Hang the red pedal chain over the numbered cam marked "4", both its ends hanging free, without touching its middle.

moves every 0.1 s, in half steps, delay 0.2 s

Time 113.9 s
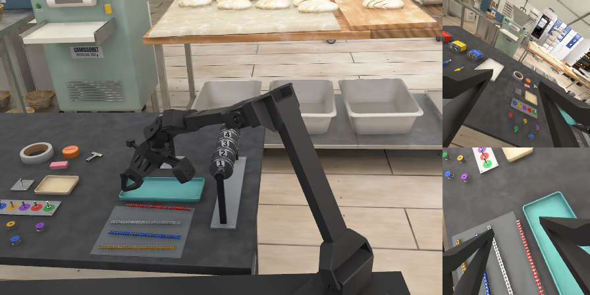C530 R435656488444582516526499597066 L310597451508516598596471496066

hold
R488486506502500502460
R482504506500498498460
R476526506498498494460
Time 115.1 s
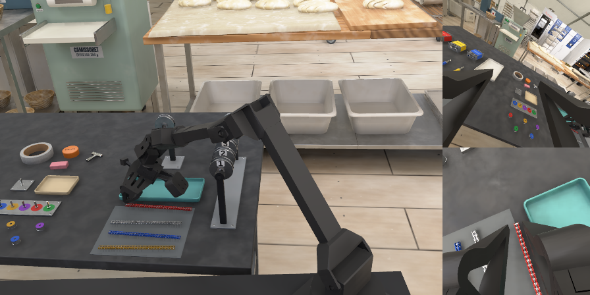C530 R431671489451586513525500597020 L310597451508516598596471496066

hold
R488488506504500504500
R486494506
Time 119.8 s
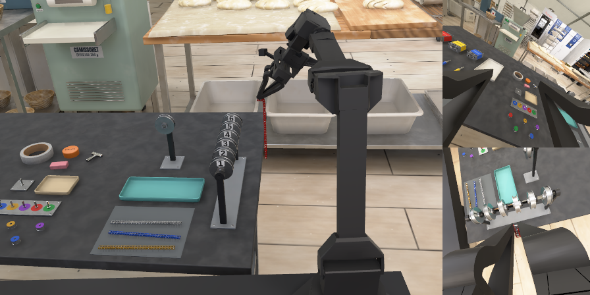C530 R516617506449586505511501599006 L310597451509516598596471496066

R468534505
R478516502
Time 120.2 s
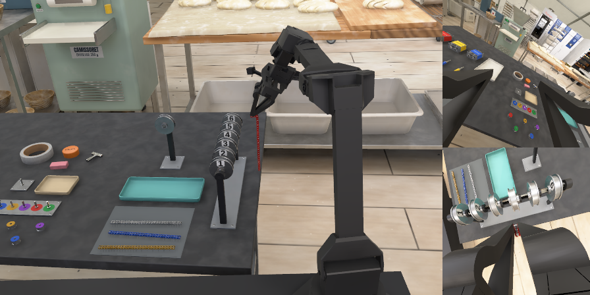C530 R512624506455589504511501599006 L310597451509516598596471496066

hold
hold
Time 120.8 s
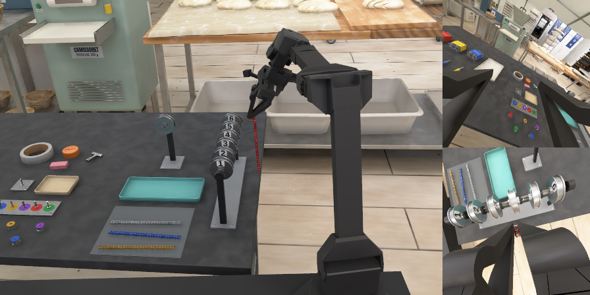C530 R511624507456589504511501599006 L310597451509516598596471496066

hold
R486490508504500500500
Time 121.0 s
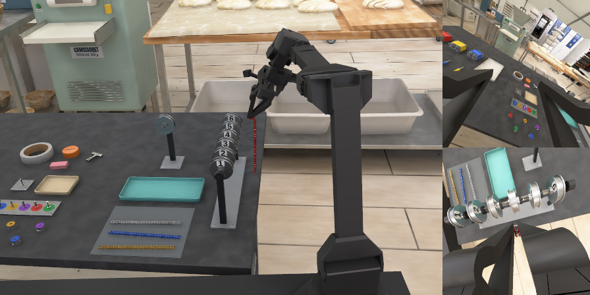C530 R511624507456589504511501599006 L310597451509516598596471496066

R474486514506500500500
R464486519508500500500
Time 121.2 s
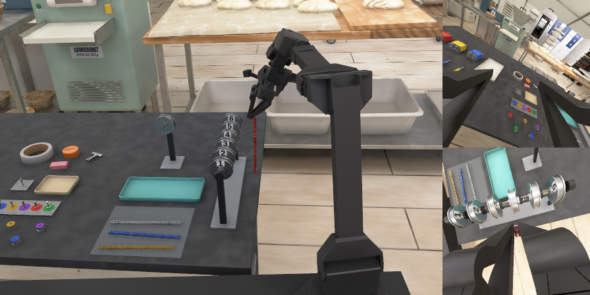C530 R511624507456589504511501599006 L310597451509516598596471496066

R458486519508500500500
R458490517
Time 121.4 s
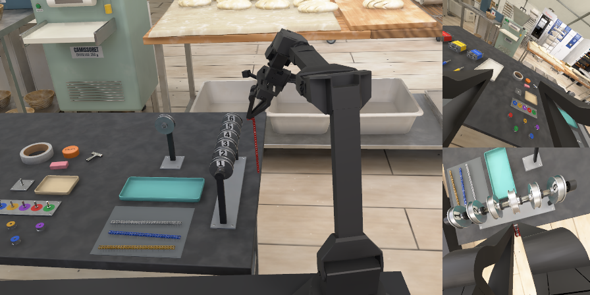C530 R509625507456590504511501599006 L310597451509516598596471496066

R456492513506500498500
R454492511504500496500
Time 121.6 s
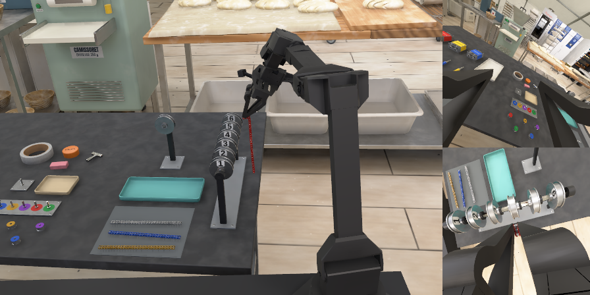C530 R507624508456590505511500599006 L310597451509516598596471496066

R450492507504500494500
R446490507502498490500
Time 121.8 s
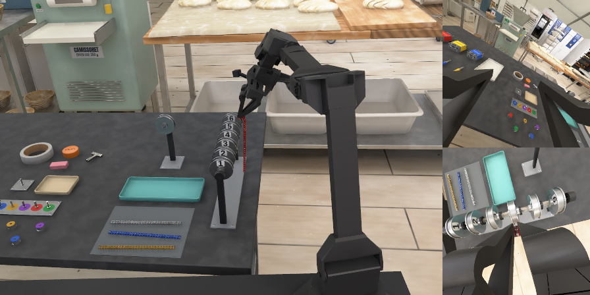C530 R504625509457590506511499599006 L310597451509516598596471496066

R442490507502498488500
R440492507502498484500
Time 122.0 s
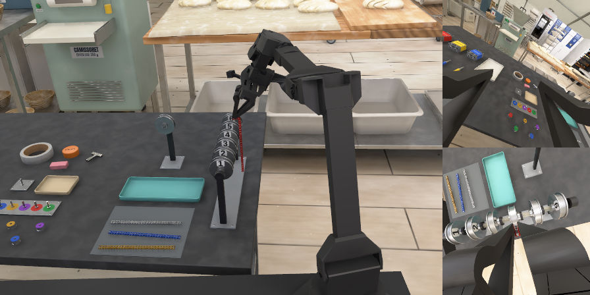C530 R500625509459591505512499599006 L310597451509516598596471496066

R440494507502500482500
R440498507504500480500
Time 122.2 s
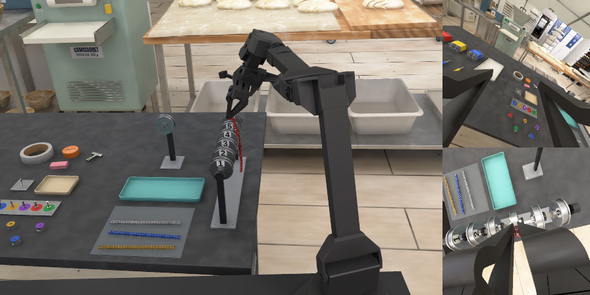C530 R496625510462592505511499599006 L310597451509516598596471496066

R438502505502500478500
R438508505502498478500
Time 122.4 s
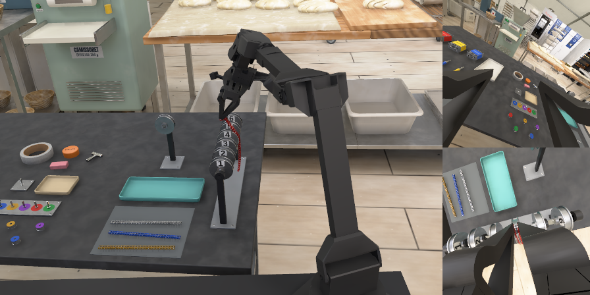C530 R492626510467594504512499599006 L310597451509516598596471496066

R440514505502498476500
R446522505502498476500
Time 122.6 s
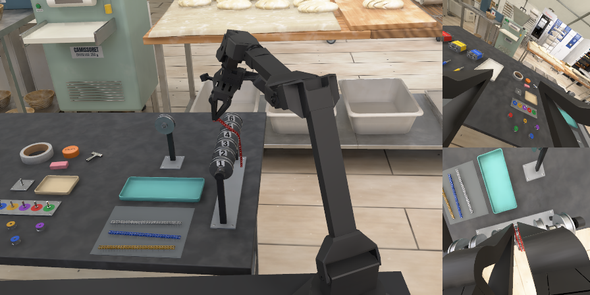C530 R486628511475597504512499599006 L310597451509516598596471496066

R454530505502500476500
R466538505502500476500
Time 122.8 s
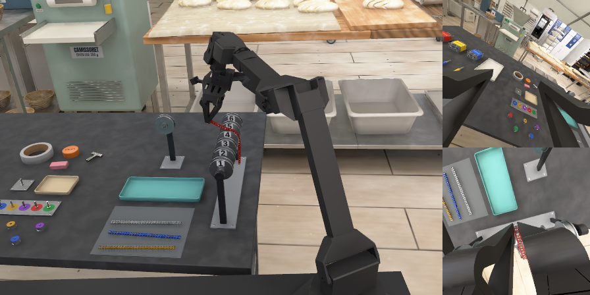C530 R483629511480598504511499599006 L310597451509516598596471496066

R478544502502500478500
R492554498498500480500
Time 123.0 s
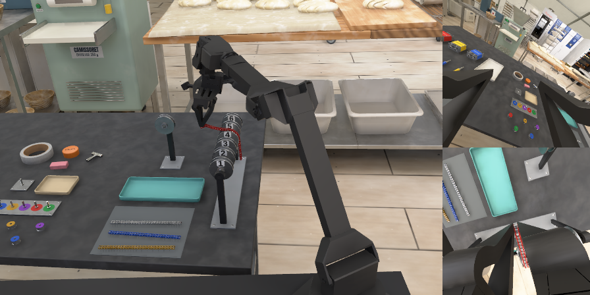C530 R480633511487599503511499599006 L310597451509516598596471496066

R500558494496500482500
R504544494
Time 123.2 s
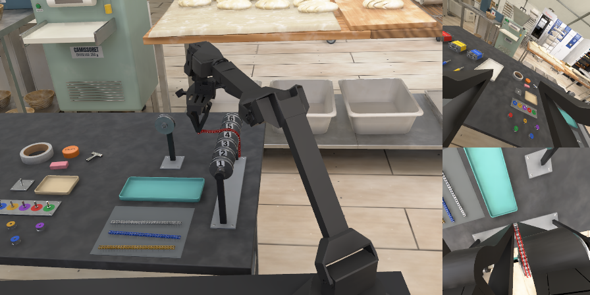C530 R479637511493600502511498599006 L310597451509516598596471496066

hold
hold
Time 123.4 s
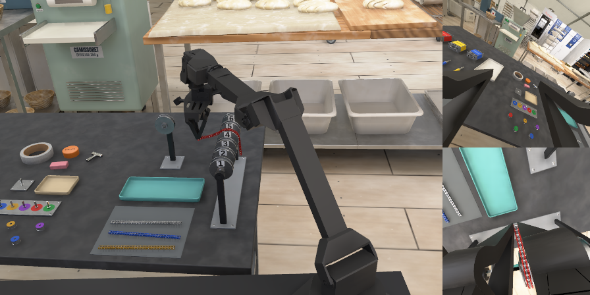C530 R479642511498600501511500599006 L310597451509516598596471496066

hold
hold
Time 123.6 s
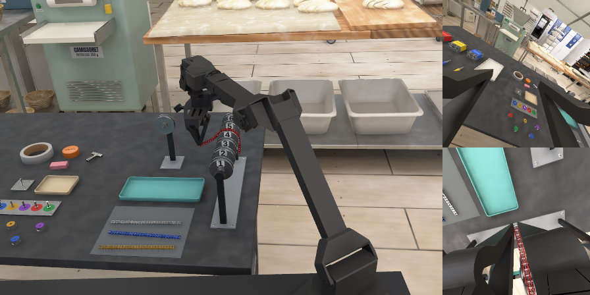C530 R479645511500600500511500599006 L310597451509516598596471496066

R498472502506500504500
hold
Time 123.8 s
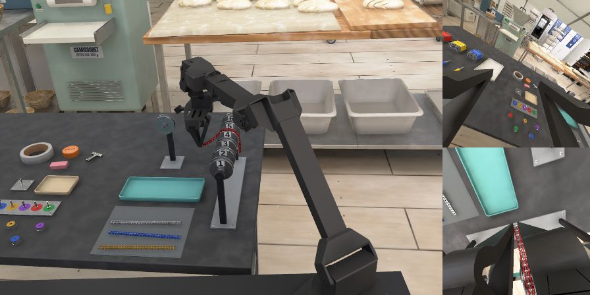C530 R479645511500600500511500599006 L310597451509516598596471496066

hold
hold
R498472502504500504520
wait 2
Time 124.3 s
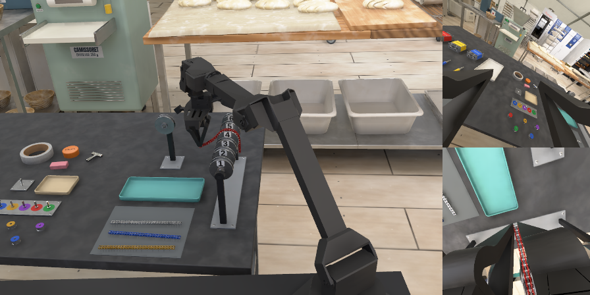C530 R479645511500600500511500599007 L310597451509516598596471496066

hold
R492468504
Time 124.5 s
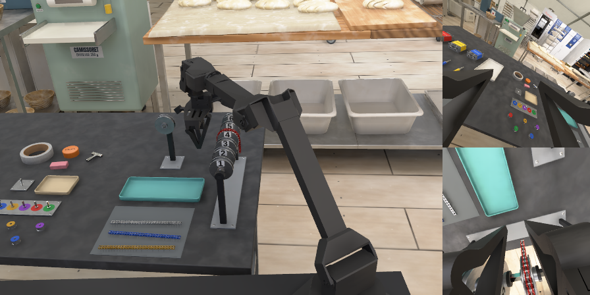C530 R479645511500600500511501599026 L310597451509516598596471496066

R474452508506500508500
R456426509510500516500
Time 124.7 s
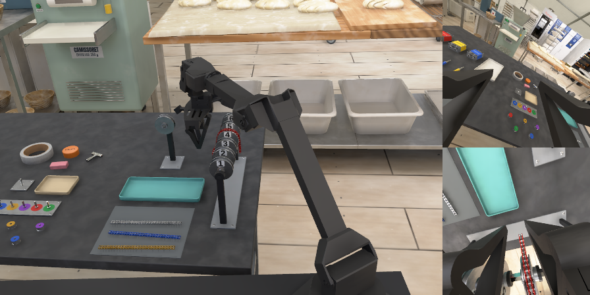C530 R479645511500600499511501599026 L310597451509516598596471496066

R452386505514500528500
R460356497519498534500
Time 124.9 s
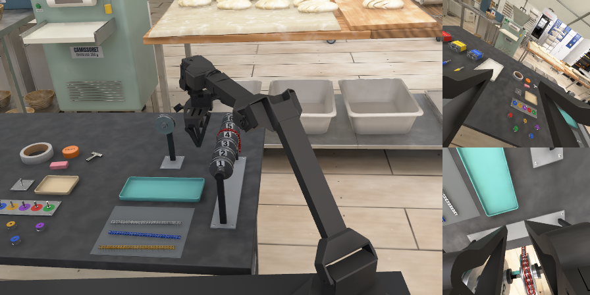C530 R478642511498600501511500599026 L310597451509516598596471496066

R474358492517498536500
R486358488515498538540
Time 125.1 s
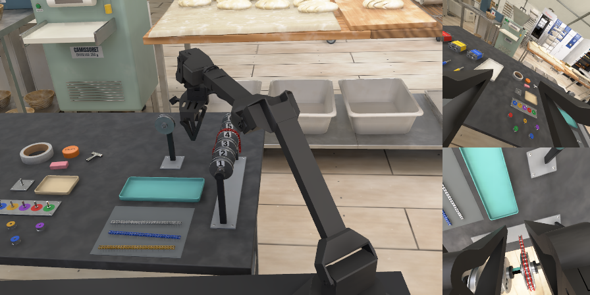C530 R473635512490599503511498599026 L310597451509516598596471496066

R496358490515500540500
R500360492515500540500
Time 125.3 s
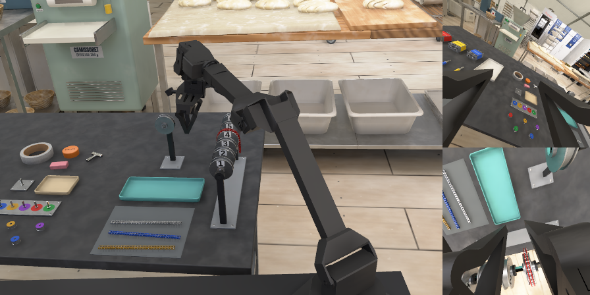C530 R471631511485599504511498599026 L310597451509516598596471496066

R502362494515498542500
R502364496517498540500
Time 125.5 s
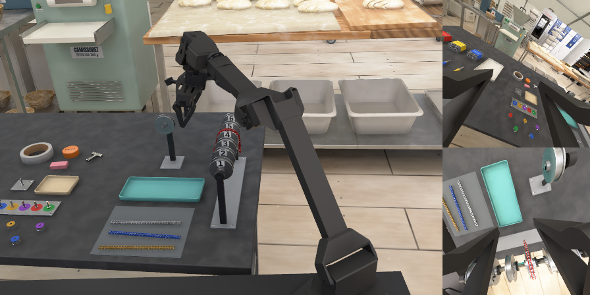C530 R471624511476597505511498599066 L310597451509516598596471496066

R502370498519498536500
R502380498519500530500
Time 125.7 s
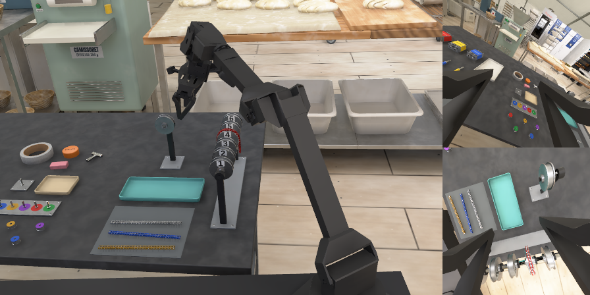C530 R470618511467594505511498599066 L310597451509516598596471496066

R502398494
R502416494516500516500
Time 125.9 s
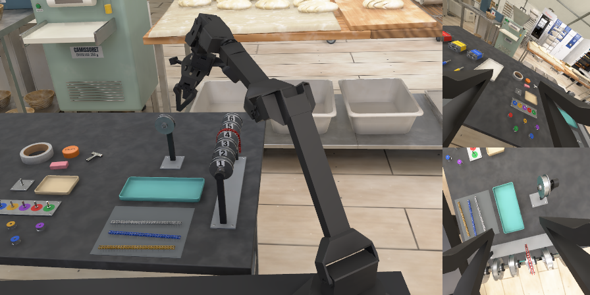C530 R470612511459591507511497599066 L310597451509516598596471496066

R504428492
hold
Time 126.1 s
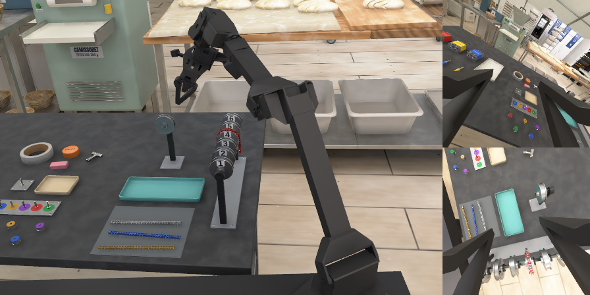C530 R470610511456590508511497599066 L310597451509516598596471496066

hold
hold
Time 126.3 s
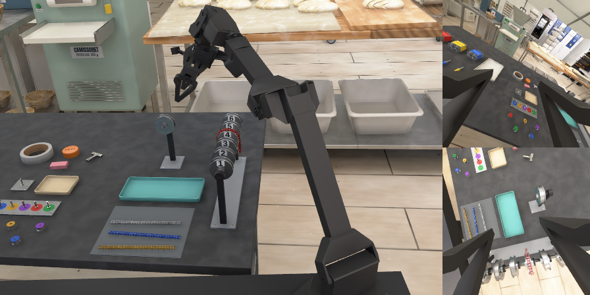C530 R470609512455589509511496599066 L310597451509516598596471496066

hold
hold
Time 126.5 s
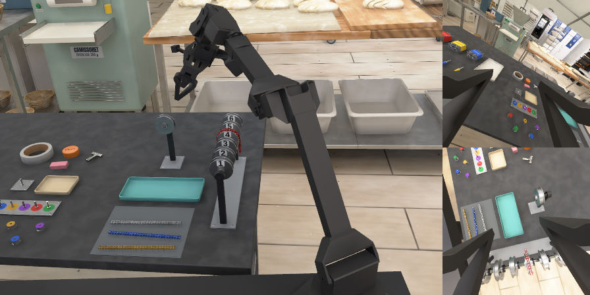C530 R470608512455589509511495599066 L310597451509516598596471496066

hold
hold
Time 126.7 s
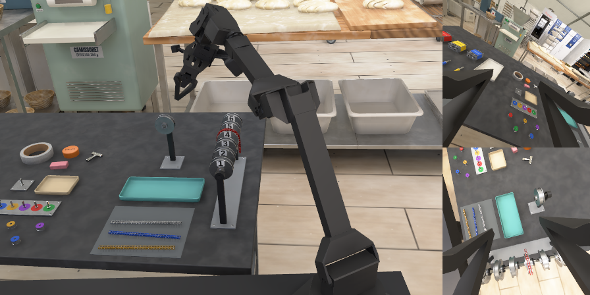C530 R470608512455589509511495599066 L310597451509516598596471496066

hold
hold
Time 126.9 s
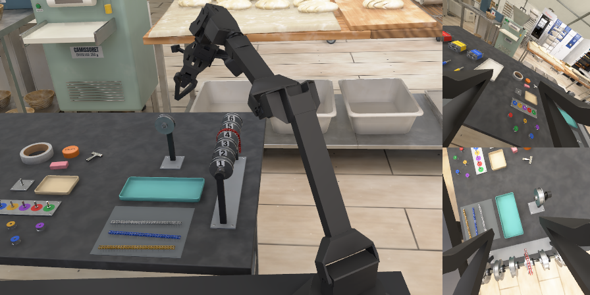C530 R470608512455589509511495599066 L310597451509516598596471496066

hold
hold
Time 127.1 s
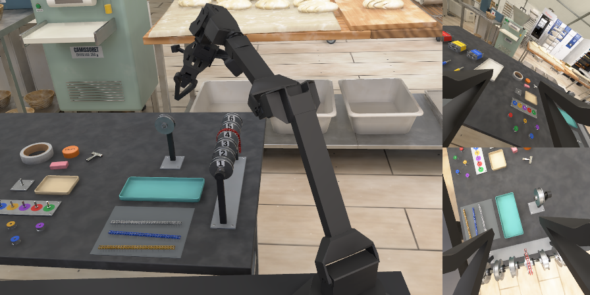C530 R470608512455589509511495599066 L310597451509516598596471496066

hold
hold
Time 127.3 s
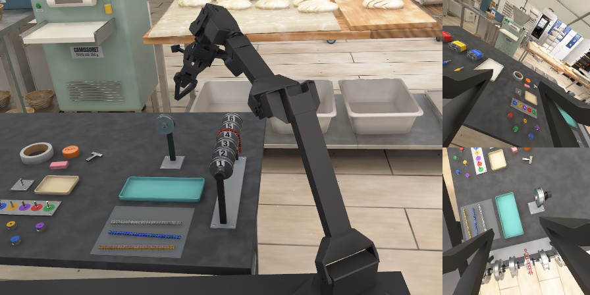C530 R470608512455589509511495599066 L310597451509516598596471496066

hold
hold
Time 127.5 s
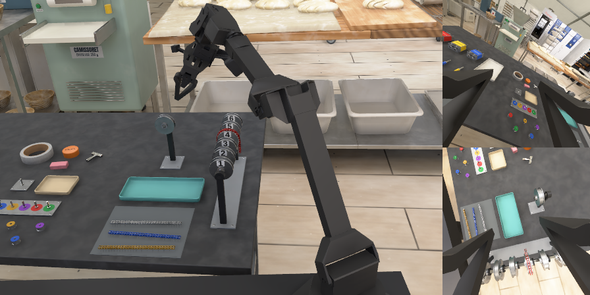C530 R470608512455589509511495599066 L310597451509516598596471496066

done
